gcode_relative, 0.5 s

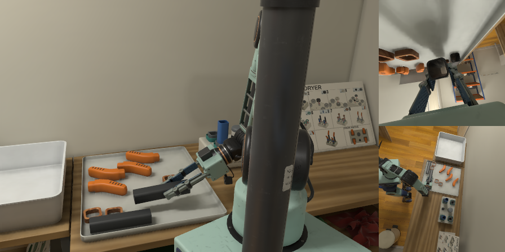R 437 -27 72, 29 82 -49, -95 29 -8, 35. Base. Camera -317 415 608, 77 -52 -35, -56 -83 1

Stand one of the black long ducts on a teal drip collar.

G91 G1 X-4.4 Y-92.3 Z55.0 A-15.0 B-11.5 C6.0 S0.1
